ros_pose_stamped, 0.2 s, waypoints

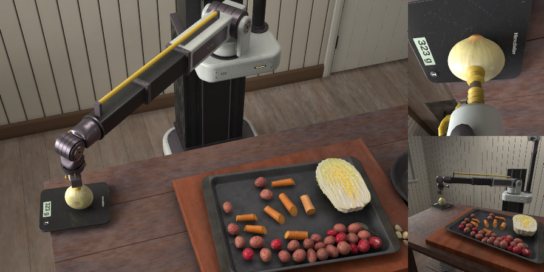R 620 -661 101, -6 -4 -100, 0 100 -4, 40. Camera 1825 -601 1482, -68 19 -71, 28 96 0
pose: {position: {x: 0.6196, y: -0.6610, z: 0.1010}, orientation: {x: 0.000, y: -0.999, z: 0.018, w: 0.030}}
gripper: {position: 0.0400}

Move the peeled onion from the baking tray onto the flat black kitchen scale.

pose: {position: {x: 0.6197, y: -0.6611, z: 0.1027}, orientation: {x: 0.000, y: -0.999, z: 0.018, w: 0.030}}
